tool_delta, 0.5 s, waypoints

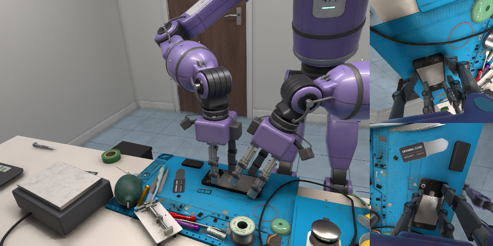R 48 436 617, 0 100 0, 48 0 88, 43. L 121 436 582, -43 90 10, -46 -12 -88, 74. Camera 464, -4 42 91, 99 10 0

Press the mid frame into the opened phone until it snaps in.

R502502502500499500501 L500500500500500500497
